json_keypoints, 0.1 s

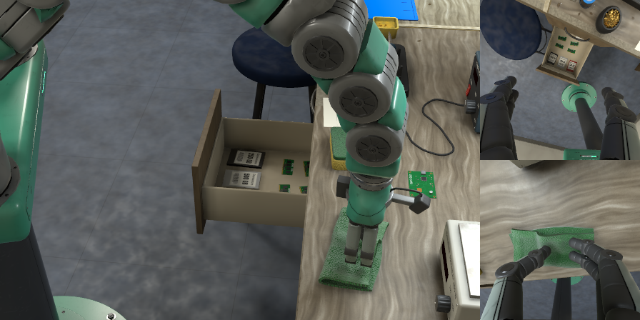R 656 -393 800, 4 9 -99, -45 -89 -10, 27, tips 0 -23 145, 12 21 147, -12 21 147. L 641 344 978, 0 0 -100, 2 -100 0, 126, tips 0 75 145, 12 -74 147, -12 -74 147. Camera 364 -1091 1553, 12 77 -62, 99 -16 -2
{"right": {"points": [650.7, -403.8, 919.7, 666.5, -372.2, 802.7, 645.3, -413.8, 798.0], "thumb": [0.0, -22.7, 145.2], "index": [11.5, 21.4, 146.8], "middle": [-11.5, 21.4, 146.6]}, "left": {"points": [640.9, 343.8, 1097.6, 642.7, 270.7, 977.6, 639.2, 416.8, 977.6], "thumb": [0.0, 75.2, 145.4], "index": [11.5, -74.1, 146.5], "middle": [-11.5, -74.1, 146.5]}}

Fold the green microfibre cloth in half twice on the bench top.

{"right": {"points": [650.4, -405.0, 909.7, 666.4, -373.1, 792.8, 645.1, -414.9, 787.9], "thumb": [0.0, -23.0, 145.3], "index": [11.5, 22.0, 146.8], "middle": [-11.5, 21.8, 146.7]}}
